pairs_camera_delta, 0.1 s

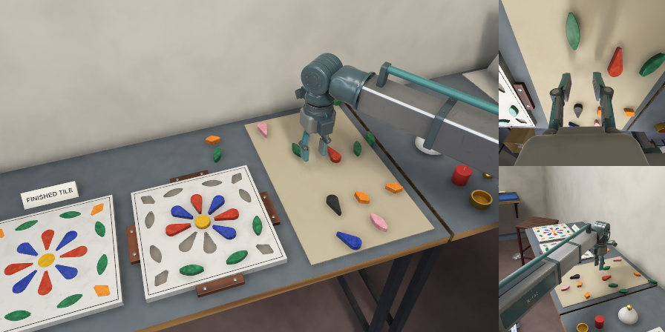R 163 -36 1058, 3 71 70, 93 -28 25, 38. Base. Camera 780, -4 -71 -70

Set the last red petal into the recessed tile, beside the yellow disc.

position x=+53 y=-12 z=+18 rotation rx=-0.1 ry=-0.4 rz=-1.1
